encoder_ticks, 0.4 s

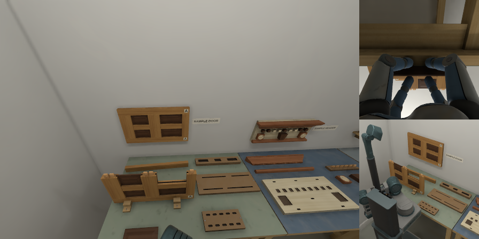R joints -73 -79 90 103 64 58 73, 187 334 7, 100 1 -3, 2 71 71, 44, tips 0 -31 158, 31 0 157, 0 31 157, -32 0 157. Torso joints 588. Base. Camera 30 159 784, 85 -5 -52, -5 -100 0
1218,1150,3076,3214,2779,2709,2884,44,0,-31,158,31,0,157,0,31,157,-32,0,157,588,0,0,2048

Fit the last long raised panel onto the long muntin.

1218,1150,3076,3214,2779,2709,2883,28,0,-23,158,24,0,157,0,23,157,-24,0,157,588,0,0,2048
